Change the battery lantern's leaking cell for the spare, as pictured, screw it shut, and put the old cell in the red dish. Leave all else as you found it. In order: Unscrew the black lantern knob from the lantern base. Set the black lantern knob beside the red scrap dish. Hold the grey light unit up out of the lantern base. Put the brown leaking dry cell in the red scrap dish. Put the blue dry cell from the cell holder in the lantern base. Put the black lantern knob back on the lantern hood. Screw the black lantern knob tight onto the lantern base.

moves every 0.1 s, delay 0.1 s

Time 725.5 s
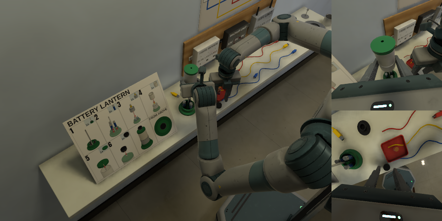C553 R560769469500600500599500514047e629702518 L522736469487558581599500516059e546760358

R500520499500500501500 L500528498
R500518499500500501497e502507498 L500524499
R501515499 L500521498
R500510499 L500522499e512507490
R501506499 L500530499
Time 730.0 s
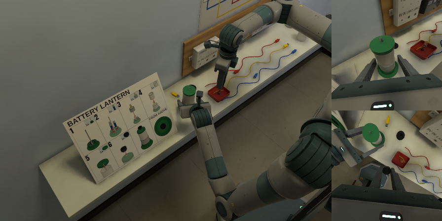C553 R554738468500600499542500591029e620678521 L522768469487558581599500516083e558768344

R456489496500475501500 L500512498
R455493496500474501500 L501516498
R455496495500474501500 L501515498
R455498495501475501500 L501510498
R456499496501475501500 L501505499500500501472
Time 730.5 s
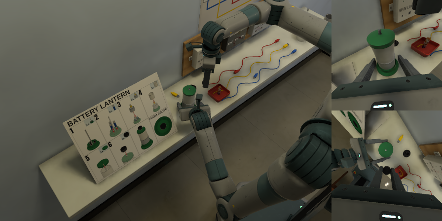C553 R536736466501600499509501600029e607675513 L522773469487558581599500516083e559768342

R459501496501477501500 L501501499
R465503497500479501500
R476505498500486501500 L501500499500500500500
R487507499500492501500
hold
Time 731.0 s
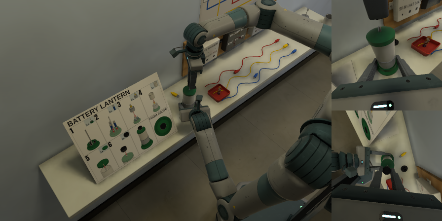C553 R523738465500600499483501598029e598675506 L522773468487558581599500516067e560768341

hold
hold
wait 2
R501499499500483500500
R501499499500466500500
R501499499500452500500
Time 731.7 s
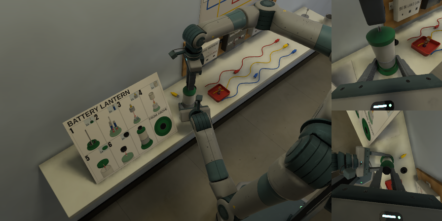C553 R523738465500600499475501597029e598675506 L522773468487558581599500516067e560768341

R501499500500448500500
R501499500500446500500
R501500500500449501500
R501503500500463501500
R500506500501479500500
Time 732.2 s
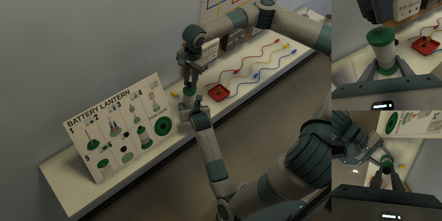C553 R523738465500600499418500557029e598674506 L522773468487557581599500516067e560768341

R500507500
R500507500
R501506500
R501505500500503501500
R501505499500521501500
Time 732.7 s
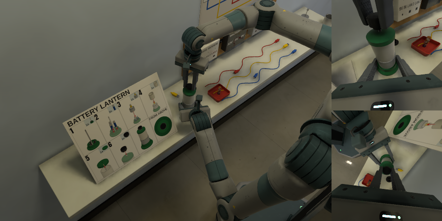C553 R522741466500600500411500547029e597675505 L522773468487557581599500516067e560768341

R501505499500541501500
R501504499500558500500
R500501499500565500500
R500501499500568500500
R500501499500568501500
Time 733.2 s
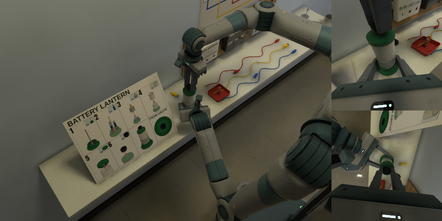C553 R523742466500600500454500589029e597677505 L522773468487558581599500516067e560768341

R500501499500568501500
R500501499500568501500
R500501499500569501500
R500501499500569501500
R500501499500569500500
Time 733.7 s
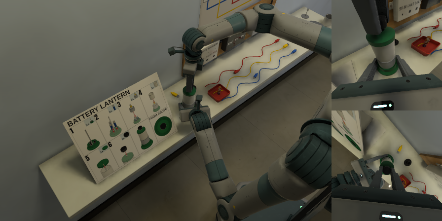C553 R523742466500600500545500589029e598680505 L522773468487558581599500516067e560768341

R500501500500568500500
R500501500500568500500
R500501500500569500500
R500501500500569500500
R500501500500569500500
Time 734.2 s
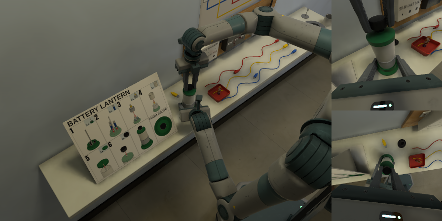C553 R523742465500600500599500516029e597683504 L522773468487558581599500516067e560768341

R501501500501569500500
R501501500501565500500
R501501500500548500500
R501501500500527500500
hold
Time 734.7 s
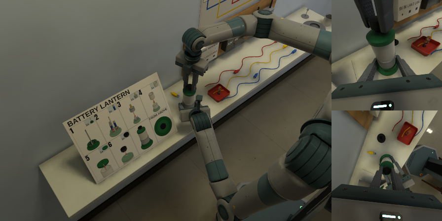C553 R522742465500600500578500438029e598686504 L522773468487558581599500516067e560768341

hold
hold
hold
R501501500500477500514
R501501500500455500500
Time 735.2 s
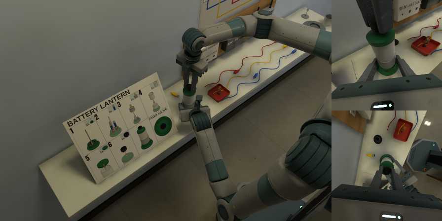C553 R522742465500600500577500437042e598686504 L522773468487557581599500516067e560768341

R501500500500435500500
R501498500500429500500
R501498499500426500500
R501498499500426500500
R501498499500426501500
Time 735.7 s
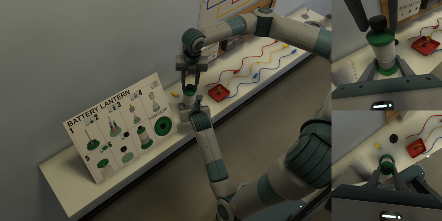C553 R522742465501600500599499516043e597682504 L522773468487557581599500516067e560768341

R501498500500426501500
R501499500500426500500
R501499500500426500500
R501499499500426500500
R500499499500426500500
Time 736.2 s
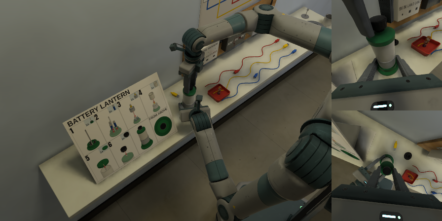C553 R523742466500600500538500593043e598679505 L522773468487557581599500516067e560768341

R500499499500425500500
R501499500500425500500
R501499499500425500500
R501499500500426500500
R501498499500426500500
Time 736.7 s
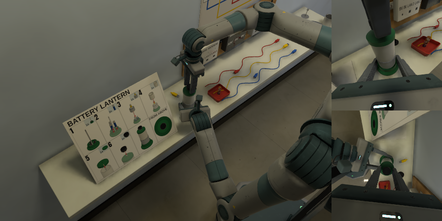C553 R522742465500600500440500580043e598676505 L522773468487557581599500516067e560768341

R501499500500426500500
R501499500500426500500
R501499499500426499500
R501499499500426499500
R501499499500426500500
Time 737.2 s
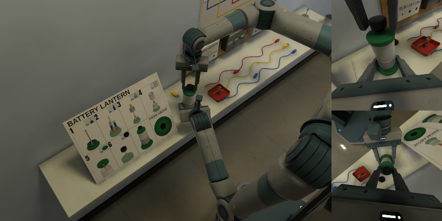C553 R522742466500600500401500490043e597674506 L522773468487557581599500516067e560768341

R501499499500426500500
R501499500500426500500
R501499500500426500500
R501499500500425500500
R501498499500425500500
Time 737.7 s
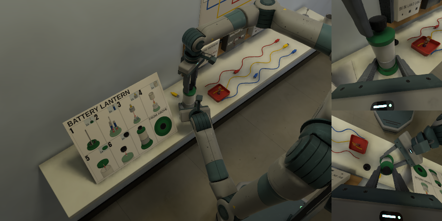C553 R522742466500600500457500410043e597673506 L522773468487557581599500516067e560768341

R501498499500429500500
R501499499500449500500
R501499499500475500475
R501500500500512500500
R501499500500542500500
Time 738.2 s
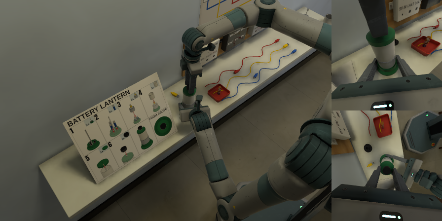C553 R522742465500600500529500404029e597672506 L522773468487557581599500516067e560768341

R501499499500563500500
R501499499500571500500
R501499499500574500500
R501499499500574500500
R501499499500575500500
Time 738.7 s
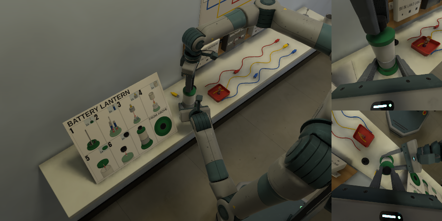C553 R522742466500600500447500415029e597673506 L522773468487557581599500516067e560768341

R501500499500575500500
R501500499500575500500
R501500499500575500500
R501500499500575500500
R501500499500574500500
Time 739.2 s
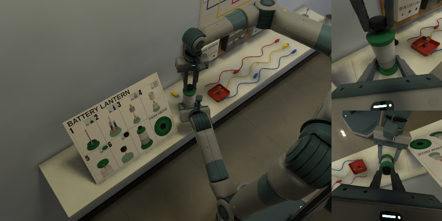C553 R523742466500600500400500503029e598675506 L522773468487557581599500516067e560768341

R500500499500574500500
R500500499500574500500
R500500499500575500500
R500500499500575501500
R500500499500575501500
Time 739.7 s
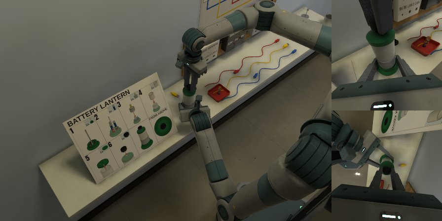C553 R523742466500600500451500587029e597677505 L522773468487557581599500516067e560768341

R500500499500575501500
R500500500500575501500
R500500500500575501500
R500500500500575501500
R500500500500575501500
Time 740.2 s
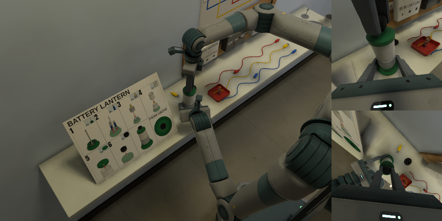C553 R523742465500600500550500587029e598679505 L522773468487558581599500516067e560768341

R500500500500575500500
R500500500500574500500
R500500500500574500500
R500500500500575501500
R500500500500575501500
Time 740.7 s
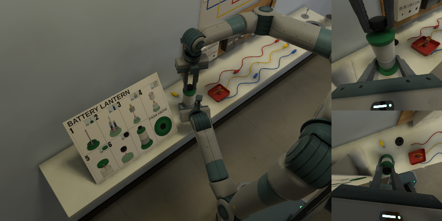C553 R523742465501600500600499502029e597683504 L522773468487558581599500516067e560768341

R501500500500571500500
R501500500500552500500
hold
hold
hold
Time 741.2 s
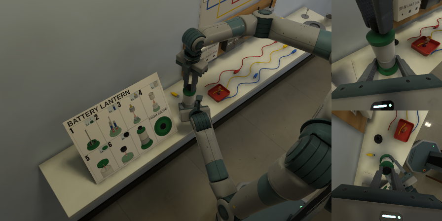C553 R522742465500600500574500433029e598685504 L522773468487557581599500516067e560768341

hold
hold
R501500500500477500514
R501500500500454500500
R501500500500435500500
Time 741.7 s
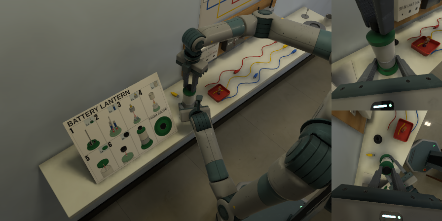C553 R522742465500600500584499446043e598684504 L522773468487557581599500516067e560768341

R501498500500428500500
R501499499500426500500
R501498500500426501500
R501499500500425501500
R501499500500425500500
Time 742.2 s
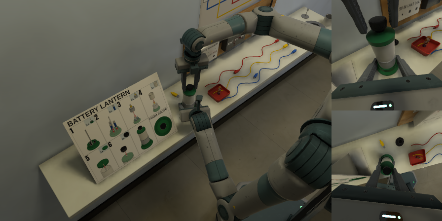C553 R522742466500600500590500543043e598681505 L522773468487557581599500516067e560768341

R501499499500425500500
R500499499500426500500
R500499499500426500500
R501499500500426500500
R501499500500425500500
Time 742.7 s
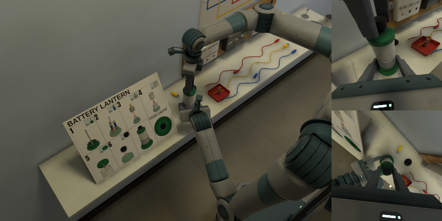C553 R522742465500600500509500600043e597678505 L522773468487557581599500516067e560768341

R501499500500425500500
R501499499500425500500
R501499499500425500500
R501499499500426500500
R501499500500426500500
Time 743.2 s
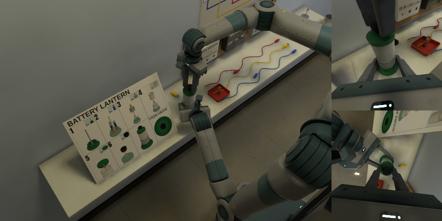C553 R522742465500600500419500559043e598675506 L522773468487557581599500516067e560768341

R501499500500426500500
R501499499500425499500
R501499499500425499500
R501499499500425499500
R501499500500425500500
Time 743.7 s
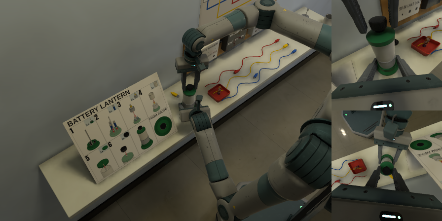C553 R522742465500600500408500460043e597674506 L522773468487557581599500516067e560768341

R501499500500425500500
R501499500500426500500
R501499499500426500500
R501499499500426500500
R501499499500429500500
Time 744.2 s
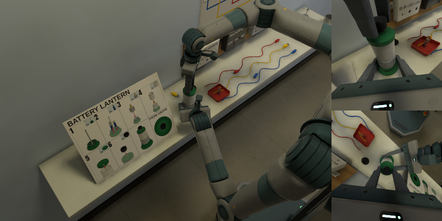C553 R522742465500600500497500400043e597672506 L522773468487557581599500516067e560768341

R501499500500448500500
R501499500500474500475
R501499500500512500500
R501499499500542500500
R501499499500563500500
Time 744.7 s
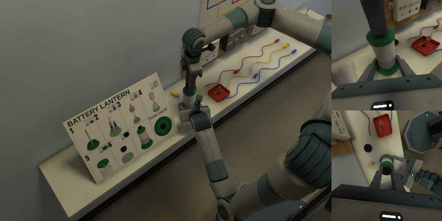C553 R522742466500600500514500401029e597672506 L522773468487557581599500516067e560768341

R501499499500571500500
R501499499500574500500
R501499499500575500500
R501499499500575500500
R501500499500575500500
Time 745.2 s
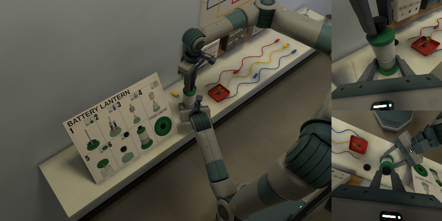C553 R522742466500600500417500444029e597673506 L522773468487557581599500516067e560768341

R501500499500574500500
R501500499500574500500
R501500499500574500500
R500500499500575500500
R500500499500575500500
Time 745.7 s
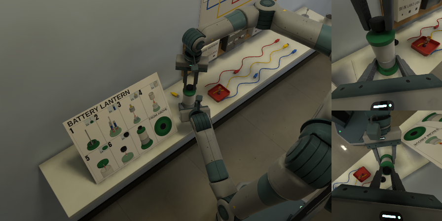C553 R523742466500600500405500532029e598675506 L522773468487557581599500516067e560768341

R500500499500575500500
R500500499500575501500
R500500499500575501500
R500500499500575501500
R500500500500574501500
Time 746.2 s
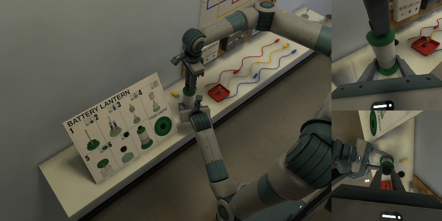C553 R523742465500600500480500598029e597677505 L522773468487557581599500516067e560768341

R500500500500574500500
R500500500500575500500
R500500500500575500500
R500500500500575501500
R500500500501575501500
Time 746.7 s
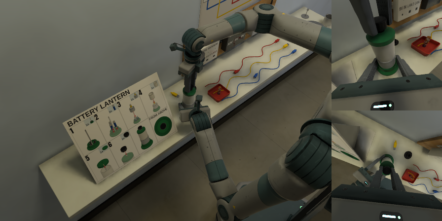C553 R523742465500600500574500568029e598680505 L522773468487557581599500516067e560768341

R500500500501575500500
R500500500500575500500
R500500500500575500500
R501500500500575500500
R501500500500571500500
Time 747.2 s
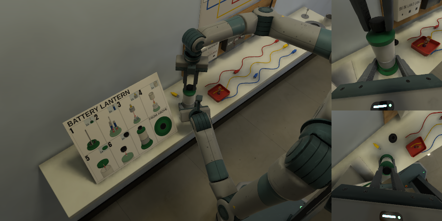C553 R522742465500600500596500471029e598683504 L522773468487557581599500516067e560768341

R501500500500551500500
R501500500500529500500
hold
hold
hold
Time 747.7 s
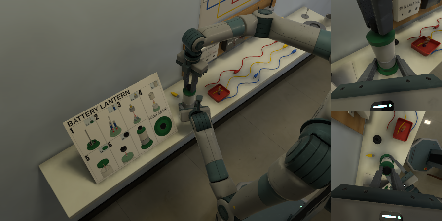C553 R522742465500600500573500432029e598685504 L522773468487557581599500516067e560768341

hold
R501500500500477500514
R501500500500454500500
R501499500500435500500
R501499500500428500500
R501499499500426500500
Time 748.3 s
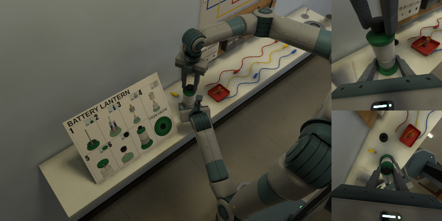C553 R522743466500600500596500473043e598683504 L522773468487557581599500516067e560768341

R501499500500425500500
R501499499500425500500
R501498499500425500500
R501499499500426500500
R501499500500426501500
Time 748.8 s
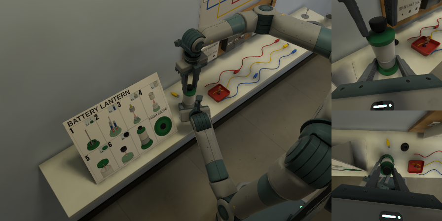C553 R523743465501600500565499576043e597679505 L522773468487557581599500516067e560768341

R500499500500426501500
R501499500500425500500
R501499499500425500500
R501499499500425500500
R501499499500425500500
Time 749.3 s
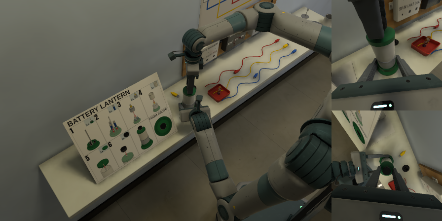C553 R522743465500600500478500598043e598677505 L522773468487557581599500516067e560768341

R501499500500425500500
R501499500500425500500
R501499500500426499500
R501499499500426500500
R501499499500426500500
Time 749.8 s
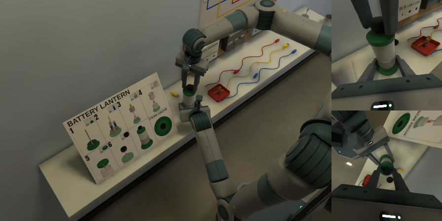C553 R522743466500600500405500531043e598675506 L522773468487557581599500516067e560768341

R501499499500425500500
R501499500500425500500
R501499500500425500500
R501499500500425500500
R501499500500426500500
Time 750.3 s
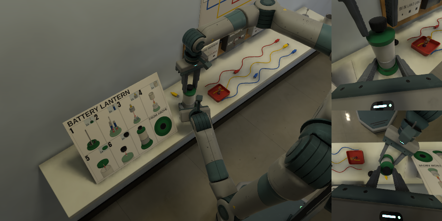C553 R522743465500600500425500434043e598673506 L522773468487557581599500516067e560768341

R501499499500426500500
R500499499501426500500
R501499499501429500500
R501499499501448500500
R501499500500474500475
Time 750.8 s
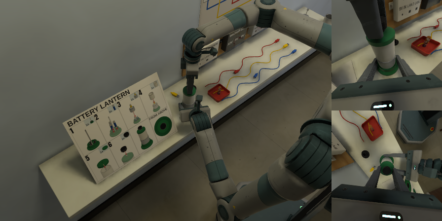C553 R522743465500600500516500401043e597672506 L522773468487557581599500516067e560768341

R501499500500511500500
R501499500500542500500
R501499499500563500500
R501499499500572500500
R501499499500574500500
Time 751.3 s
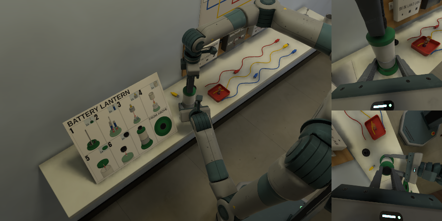C553 R522743466500600500486500401029e597672506 L522773468487557581599500516067e560768341

R501499499500574500500
R501499499500574500500
R501499499500575500500
R501499499500575500500
R501500499500575501500
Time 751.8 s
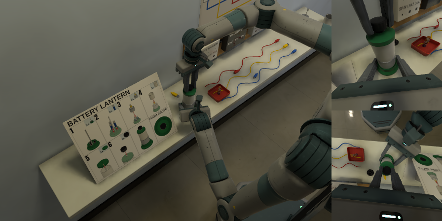C553 R523743466500600500404500471029e597674506 L522773468487557581599500516067e560768341

R501500499500575501500
R500500499500575501500
R500500499500575500500
R500500499500574500500
R500500499500574501500
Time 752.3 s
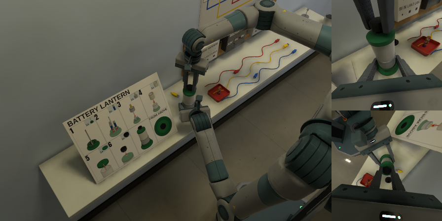C553 R523743466501600500420500560029e597676505 L522773468487557581599500516067e560768341

R500500499500574501500
R500500500500575501500
R500500500500575501500
R500500500500575501500
R500500500501575500500
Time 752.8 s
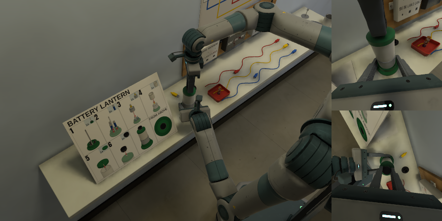C553 R523743465500600500520500598029e598678505 L522773468487557581599500516067e560768341

R500500500501575500500
R500500500500575500500
R500500500500575500500
R500500500500574500500
R500500500501574500500
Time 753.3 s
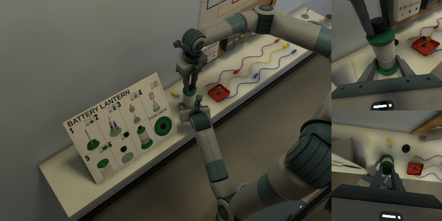C553 R522743465500600500595500532029e598681505 L522773468487558581599500516067e560768341

R501500500501575500500
R501500500501575500500
R501500500500571500500
R501500500500552500500
hold
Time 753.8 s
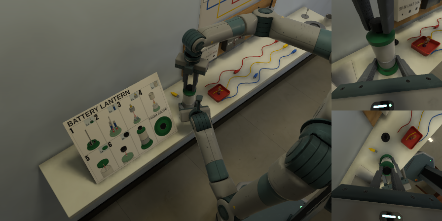C553 R522743465500600500584500445029e598684504 L522773468487557581599500516067e560768341

hold
R501500500500503500500
hold
hold
R501500500500477500514
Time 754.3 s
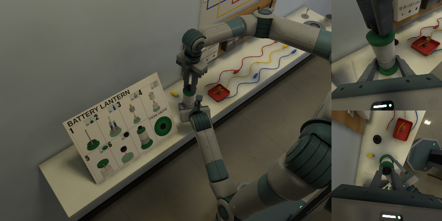C553 R522743465500600500573500432029e598685504 L522773468487557581599500516067e560768341

R501500500500454500500
R501499500500435500500
R501498500500428500500
R501498499500426500500
R501499499500425500500
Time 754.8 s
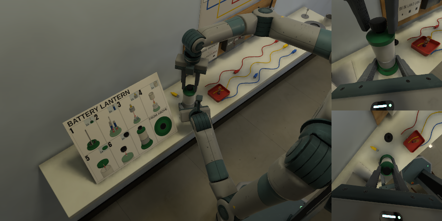C553 R523743466500600500600500493043e598682504 L522773468487557581599500516067e560768341

R501499499500425500500
R501499500500426500500
R501499500500426500500
R501499500500426500500
R500499500500425500500
